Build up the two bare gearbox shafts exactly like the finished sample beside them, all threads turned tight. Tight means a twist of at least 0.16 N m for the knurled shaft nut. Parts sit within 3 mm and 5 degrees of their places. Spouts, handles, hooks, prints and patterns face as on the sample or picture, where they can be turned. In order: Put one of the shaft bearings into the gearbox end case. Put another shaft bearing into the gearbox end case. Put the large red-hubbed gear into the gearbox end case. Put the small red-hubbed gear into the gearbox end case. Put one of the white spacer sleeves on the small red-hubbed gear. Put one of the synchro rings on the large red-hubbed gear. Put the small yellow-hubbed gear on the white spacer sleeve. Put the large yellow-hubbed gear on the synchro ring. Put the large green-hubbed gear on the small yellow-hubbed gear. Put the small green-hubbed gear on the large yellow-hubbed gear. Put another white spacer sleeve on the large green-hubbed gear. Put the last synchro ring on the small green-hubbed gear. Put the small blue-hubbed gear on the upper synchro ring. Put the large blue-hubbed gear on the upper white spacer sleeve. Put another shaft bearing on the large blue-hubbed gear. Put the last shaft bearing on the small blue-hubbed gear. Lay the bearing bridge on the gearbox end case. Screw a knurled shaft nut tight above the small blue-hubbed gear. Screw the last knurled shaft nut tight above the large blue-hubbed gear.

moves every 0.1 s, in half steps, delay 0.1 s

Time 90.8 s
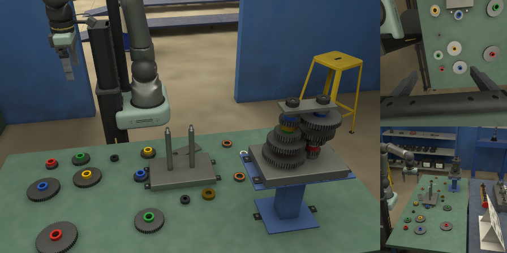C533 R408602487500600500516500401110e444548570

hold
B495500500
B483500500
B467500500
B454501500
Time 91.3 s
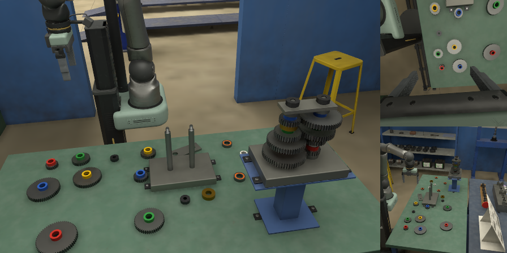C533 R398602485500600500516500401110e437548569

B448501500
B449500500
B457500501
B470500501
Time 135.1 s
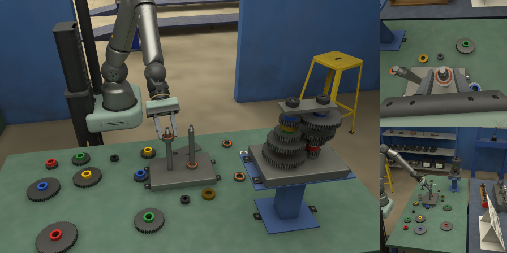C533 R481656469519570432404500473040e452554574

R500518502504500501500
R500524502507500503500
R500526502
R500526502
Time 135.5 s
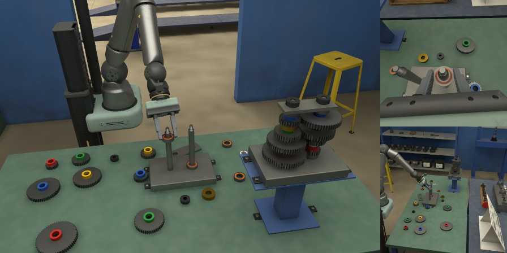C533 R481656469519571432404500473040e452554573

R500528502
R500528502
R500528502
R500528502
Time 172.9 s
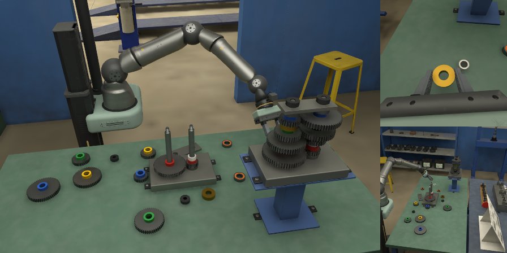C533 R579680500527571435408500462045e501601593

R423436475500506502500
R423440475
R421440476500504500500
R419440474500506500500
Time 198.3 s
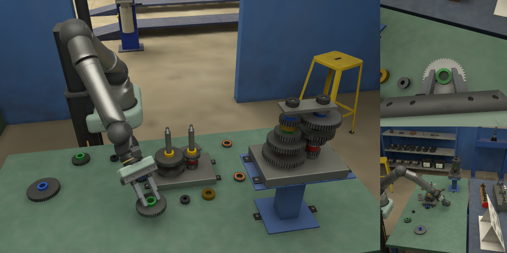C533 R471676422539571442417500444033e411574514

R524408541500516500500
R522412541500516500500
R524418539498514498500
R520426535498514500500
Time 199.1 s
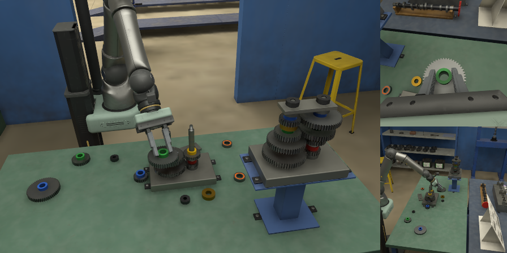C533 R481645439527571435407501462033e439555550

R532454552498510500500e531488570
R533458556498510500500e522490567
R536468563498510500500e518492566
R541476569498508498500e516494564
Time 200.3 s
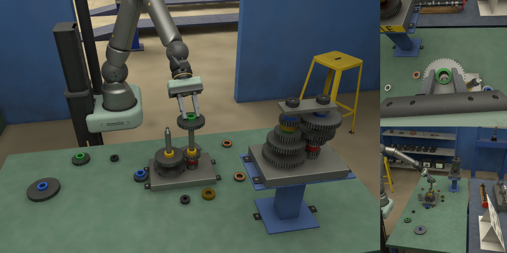C533 R501639473519571432404500474033e452554582

hold
hold
R498514498
R498530498
R500538498
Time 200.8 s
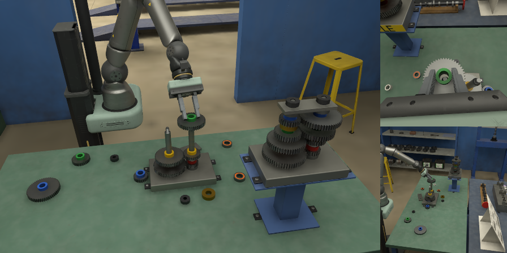C533 R501642472519571432404500474033e454555582

R500544502
R500562502
R500578500
R498572500
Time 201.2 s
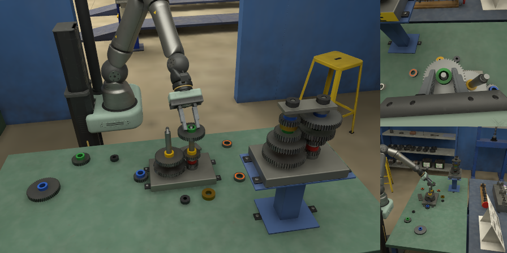C533 R501654472519571432404500474033e463560578

R498558502
R498538502
R500522502
hold
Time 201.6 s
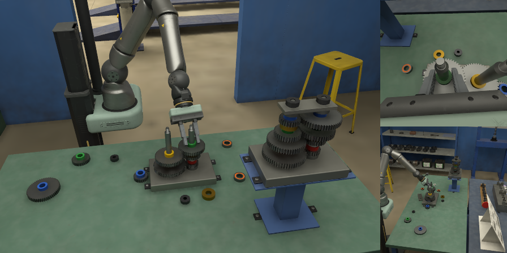C533 R501667472519571432404500474033e470564576

R500498502
hold
hold
R500502500500500500522
hold
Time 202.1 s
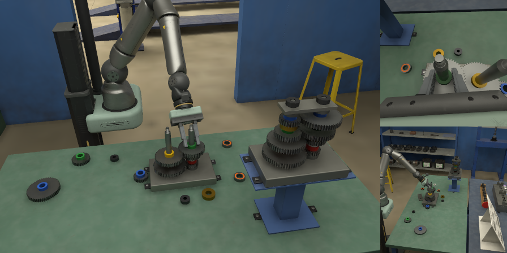C533 R501667472519570432404500474045e471564576

hold
hold
R496498511
R490494526
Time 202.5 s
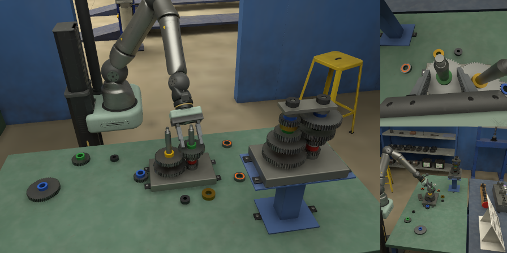C533 R501667472519570432404500474055e470564577

R477486546500504500500
R461482565500510500500
R444480571500518500500
R429484566500528500500
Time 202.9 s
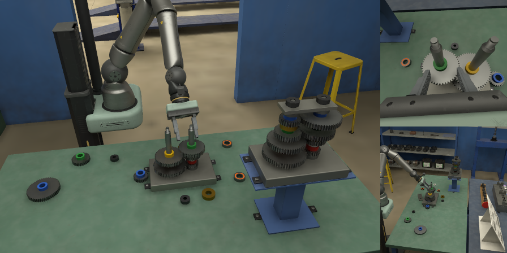C533 R493663486514571431402500481055e466562592

R419490553500534500500
R419494539500538502500
R421496524500538502500
R424500518500538500500
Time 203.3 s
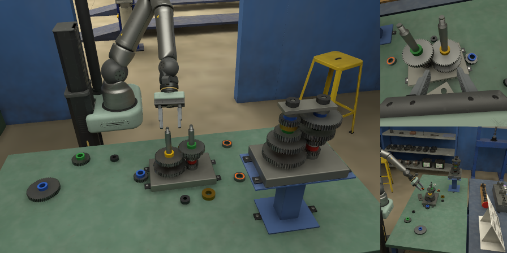C533 R477661495497571430400500504055e466566609

R423502512500538500500
R426504507500536502500
R428506505500536502500
R430506503500538500500
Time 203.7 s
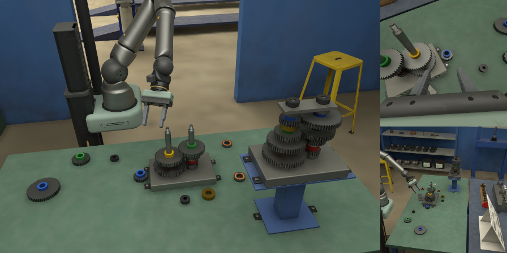C533 R459662497475571434406500535055e472572613

R429506499500538500500
R431508496500536502500
R431508498500536502500e536518468
R431510498500536500500e532516461
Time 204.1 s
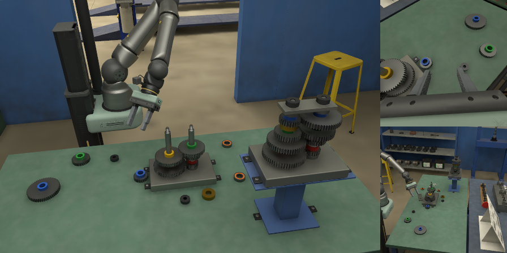C533 R443664497457571444420500560055e480577608

R431512496500536500500e535520454
R431514496500536500500e536520446
R429514497500536500500e535520438
R427518499500536500500e532520430
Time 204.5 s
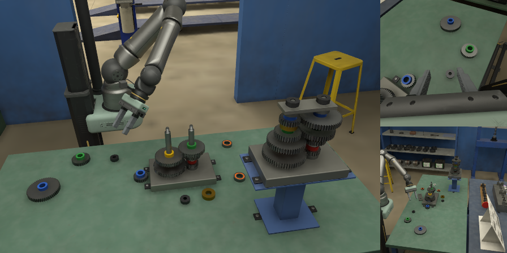C533 R427667497444571458440500580055e488581596

R427522497500536500500e528520421
R425526497500536500500e523522410
R422534496500536500500e519524398
R418542496500536500500e510526383
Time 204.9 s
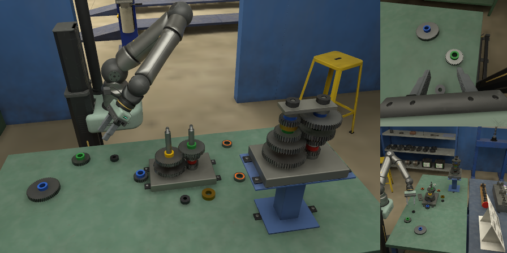C533 R412672496435571473461500592055e493586576

R417554497500532500500e501528376
R420564496500526500500e489532376
R436564494500518500500e484530393
R457558495500508500500e484524420
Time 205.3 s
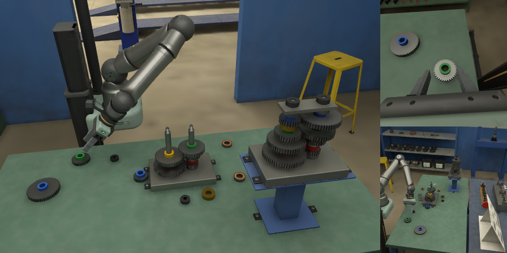C533 R395685495430571488483500599055e491593549

R475544498500502500500
R492528499
R500514500
R502506500
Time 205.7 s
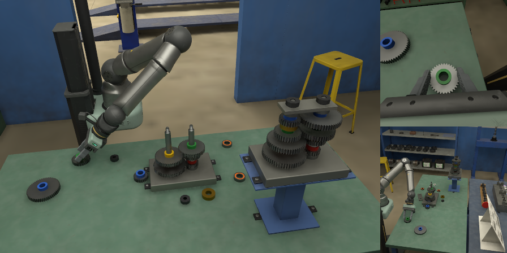C533 R390693495430571490485500599055e490596541

hold
hold
R500500500500500500460
R500500500500500500460
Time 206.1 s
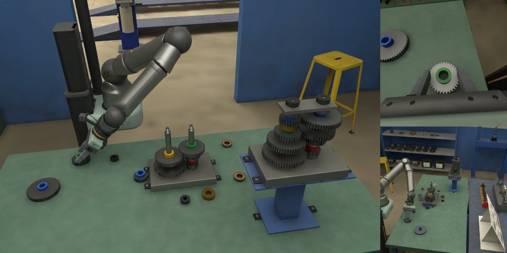C533 R390694495430571490485500599032e490596541

R500500500500500500460
R500500500500500500490
R500496500500500500490
R508482501500500500490
R519462503500498500500
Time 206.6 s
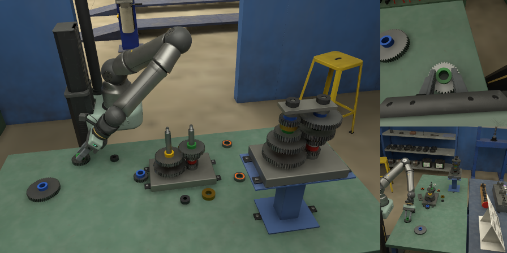C533 R391692495430571490485500599032e490596543

R531438503500496500500
R541416502500494500500
R551408500500488502500
R554408498500482502490
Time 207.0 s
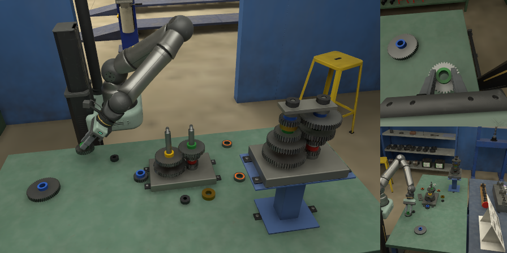C533 R400676495431571486479500598030e492588562

R558410493500474500490
R559416489498468500490
R557428487498466502500
R552440486500464502500
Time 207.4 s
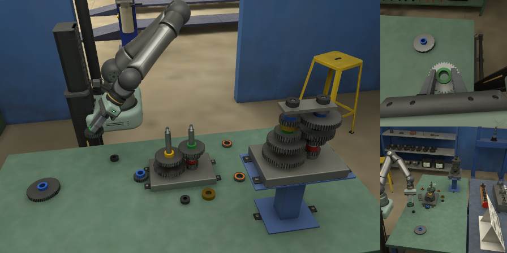C533 R414656493437571468454500589030e488580585

R548452485500464502500
R544460485500464500500
R544468483500462500500
R540472484500462500500
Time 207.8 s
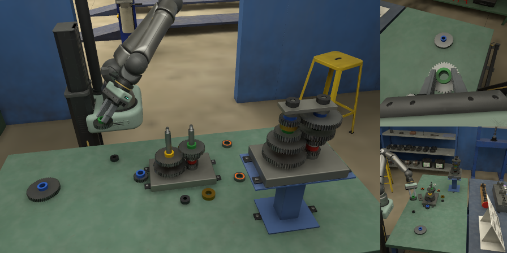C533 R423648490447571453434500575030e478572597

R540476484498464500500
R538478484498464500500
R542480483500464500500
R546480483500462500500
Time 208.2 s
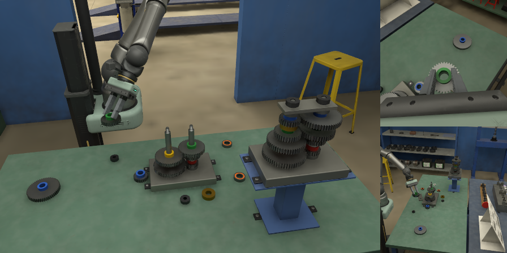C533 R432643486462571440415500553030e467565603

R550480482500462500500
R556482483500464500500
R563482478498464500500
R573484477498462500500
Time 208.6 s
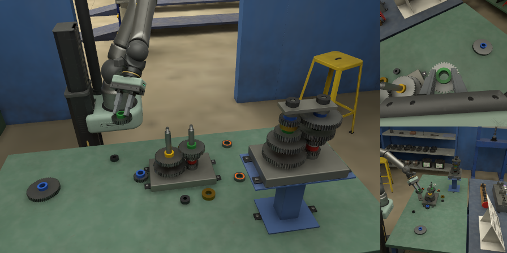C533 R444640482481571432404500527030e455558603

R587486473500464500500
R598490469500468500500
R602494466500474500500
R598498467500482500500
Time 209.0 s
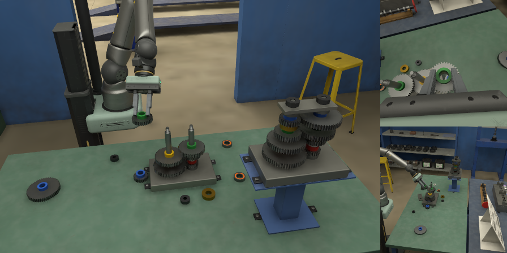C533 R465638475498571430400500503030e450555595

R583502473500488498500
R564504480
R541502488
R523502492500500500500
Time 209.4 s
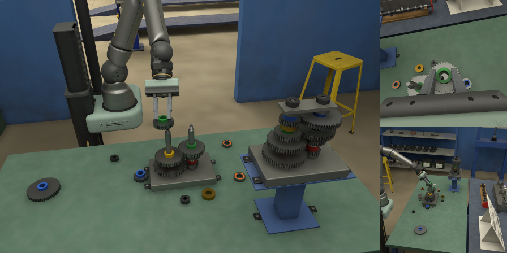C533 R480638470502571430400500497030e456556589

R508500499
hold
hold
hold
R498514500
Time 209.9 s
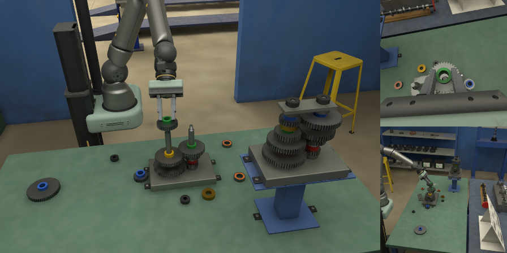C533 R481639470502571430400500497030e457557589

R498532500
R498546498
R498556500
R500570500
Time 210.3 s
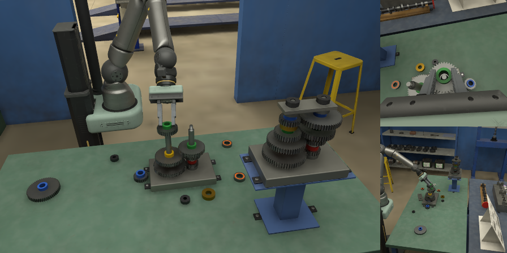C533 R481647469502571430400500497030e462559586

R500580502
R500570500
R498550500
R498532502
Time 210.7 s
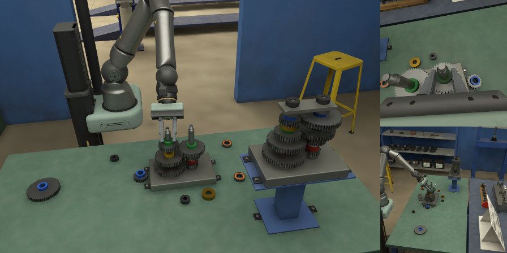C533 R481664469502571430400500497030e470564580

R500520502
hold
hold
R500502500500500502521
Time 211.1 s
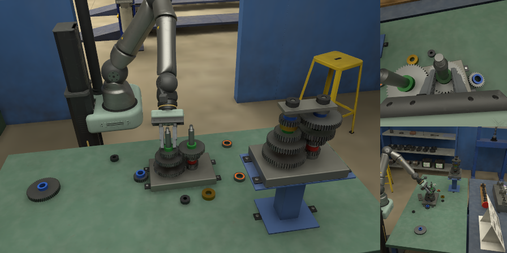C533 R481667469502571429400500497030e472565579

hold
hold
R500500500
R500498502
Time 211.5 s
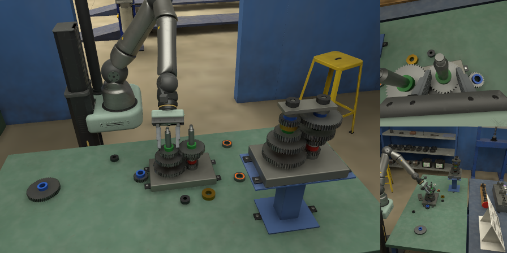C533 R481667469502571429400500497051e472566579

R503494518
R508488537500498500500
R527486557500496500500
R547492568500494500500
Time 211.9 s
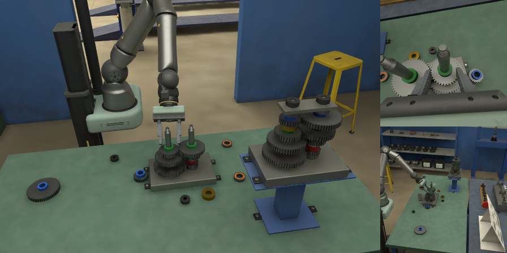C533 R485664479503571430400500495051e471565587

R567502571500492500500
R580510563500490500500
R587516555500488500500
R593522551500488500500
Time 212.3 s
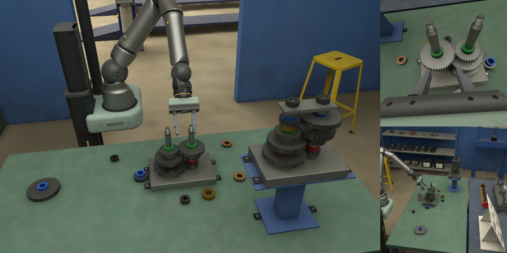C533 R503667493509571430401500487051e474570601

R596524544500488500500
R599524535500488500500
R601524525500488498500
R603524514500486498500
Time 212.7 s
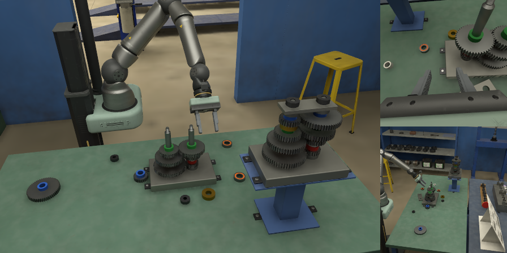C533 R522672499514570431402500479051e482578607

R604524506502486500500
R603524496502488500500
R603524488500488500500e541534461
R602524482500488500500e542536455
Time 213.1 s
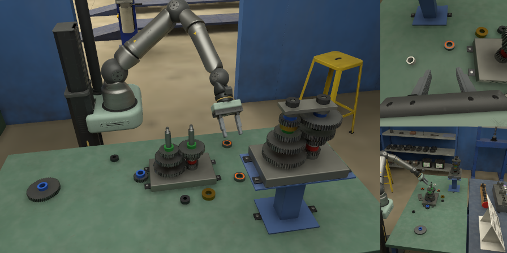C533 R549678498521571433405499469051e491586601

R599528475500488498500
R595536471500488498500
R586544467500490500500
R575552464500492500500
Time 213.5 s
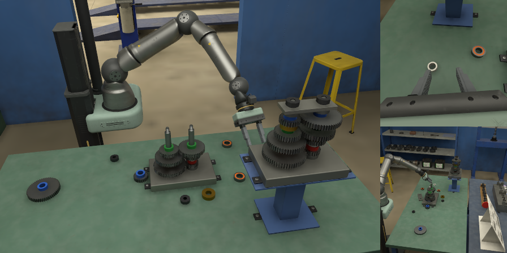C533 R567685492526571434407499463051e500598590

R552554470500494498500
R527548476500496498500
R510534484
R503522493
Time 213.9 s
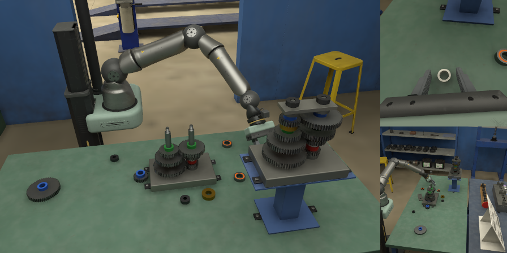C533 R574696487528571435408500460051e505608583

R500508500
hold
hold
hold
R500500500500500500460
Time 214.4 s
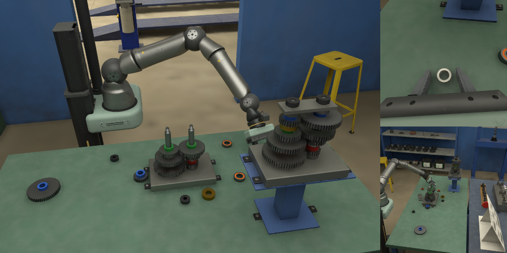C533 R574697487528571435408500460051e506609583

R500500500500500500460
R500500500500500500464
hold
R496490499
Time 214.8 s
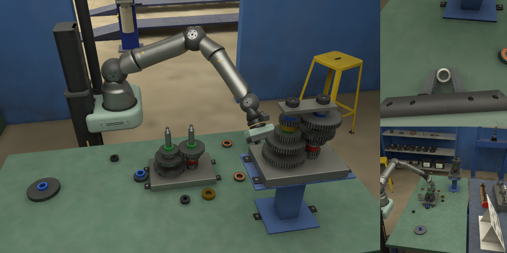C533 R574697487528571435408500460028e506609583

R491472497
R479450495500502500500
R460432492
R442424489500504500500
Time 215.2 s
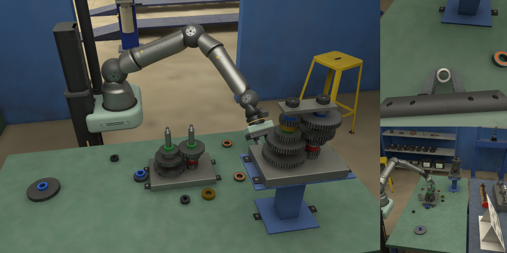C533 R571689486528571435408500461028e502600583

R431422486500506500500
R425426485500506502500
R420428482500506502500
R418430480500506500500
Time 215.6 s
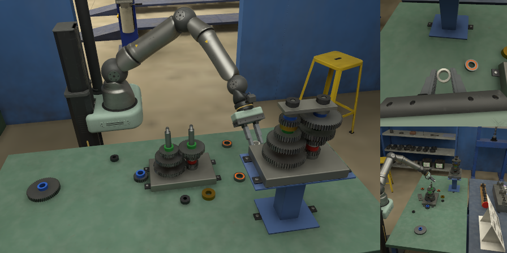C533 R555672483525571434407500464028e491583585

R419432484500506500500
R416434482500506500500
R414436481500506500500
R412440481500506502500
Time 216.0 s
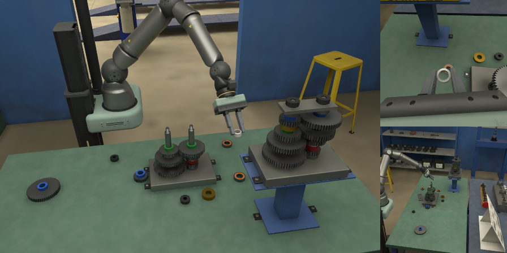C533 R534655479523571433405500468028e478570585

R410444483500506502500
R408450480500506500500
R408458480500506500500
R416470482
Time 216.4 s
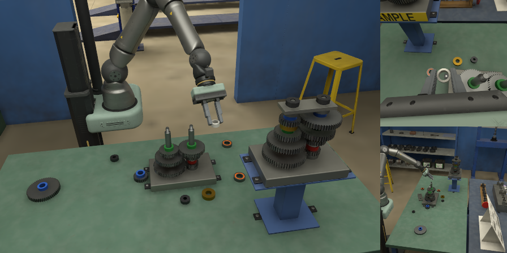C533 R513644475520571432404500472028e463559585

R431482486
R450492489
R471500492500502500500
R485502496
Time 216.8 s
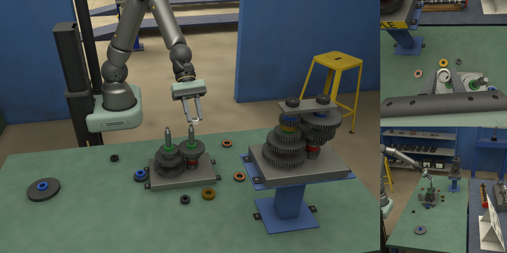C533 R502641473519571432404500473028e456555583

hold
hold
hold
R500514498498500500500
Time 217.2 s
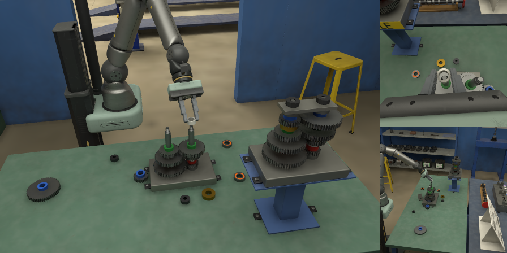C533 R501642472519571432404500474028e455555583

R498530498498500502500
R500540500
R500546500
R500554500
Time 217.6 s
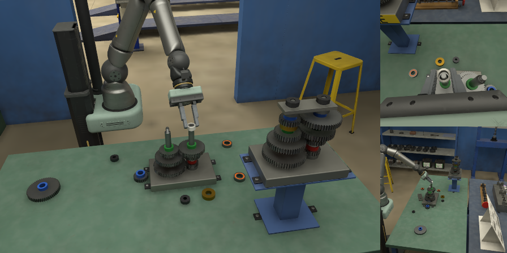C533 R501651472518571432404499474028e461558582

R500560500
R500554498
R500540500
R500524500
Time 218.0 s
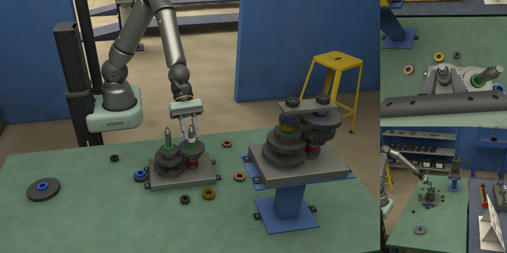C533 R501662472518571432404499473028e467562578

R500516500
R500508498
hold
hold
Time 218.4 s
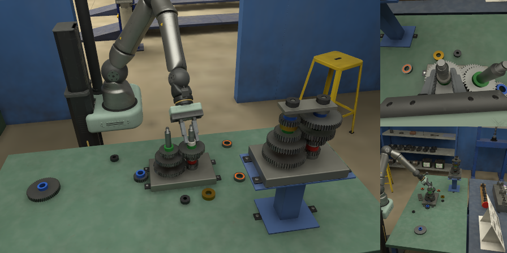C533 R501663472518571432404499474027e468562577

R500500500
hold
hold
hold
R500500500500500500540
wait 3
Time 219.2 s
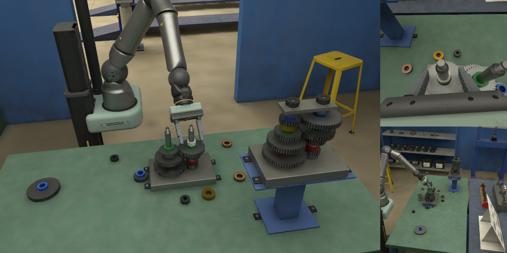C533 R501663472518571432404499474067e468562577

R500494500
R500478502
R502458500504500499500
R503442493508502501500
